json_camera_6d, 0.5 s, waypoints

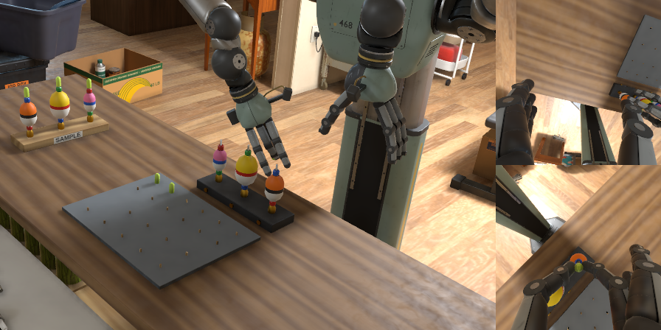R 60 -33 1480, 43 80 42, 2 45 -89, 7, tips 0 -13 145, 23 82 144, 0 12 147, -23 78 145. L 209 -48 1200, -8 88 47, -82 -32 47, 126, tips 0 76 145, 23 -74 147, 0 -74 147, -23 -74 147. Base. Camera 844, 8 -88 -46
{"right": {"position": [0.060, -0.033, 1.480], "rotation": [0.903, -0.392, -0.176, 0.022, 0.451, -0.892], "gripper": 0.007, "thumb": [0.000, -0.013, 0.145], "index": [0.023, 0.082, 0.144], "middle": [0.000, 0.012, 0.147], "ring": [-0.023, 0.078, 0.145]}, "left": {"position": [0.209, -0.048, 1.200], "rotation": [-0.569, 0.345, -0.747, -0.819, -0.323, 0.474], "gripper": 0.126, "thumb": [0.000, 0.076, 0.145], "index": [0.023, -0.074, 0.147], "middle": [0.000, -0.074, 0.147], "ring": [-0.023, -0.074, 0.147]}, "base": [0.000, 0.000, 0.000]}

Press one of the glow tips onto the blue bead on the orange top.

{"right": {"position": [0.066, -0.019, 1.489], "rotation": [0.903, -0.395, -0.168, 0.024, 0.437, -0.899], "gripper": 0.000, "thumb": [0.000, 0.003, 0.138], "index": [0.023, 0.082, 0.144], "middle": [0.000, -0.012, 0.135], "ring": [-0.023, 0.078, 0.145]}, "left": {"position": [0.209, -0.048, 1.200], "rotation": [-0.569, 0.346, -0.746, -0.819, -0.323, 0.475], "gripper": 0.126, "thumb": [0.000, 0.076, 0.145], "index": [0.023, -0.074, 0.147], "middle": [0.000, -0.074, 0.147], "ring": [-0.023, -0.074, 0.147]}, "base": [0.000, 0.000, 0.000]}
